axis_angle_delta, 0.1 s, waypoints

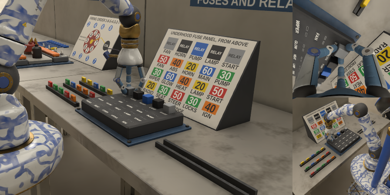R 510 72 945, 1 -1 -100, 100 0 1, 29, tips 0 -21 146, 20 10 146, -22 11 146. Base. Camera -113 -846 1258, 58 76 -29, 80 -60 3

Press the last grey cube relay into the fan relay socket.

position: 0.0 0.0 0.0; gripper: 4.1; thumb: 0.0 -0.7 0.0; index: 0.6 0.4 0.0; middle: -0.5 0.4 0.0
base: 0.0 0.0 0.0
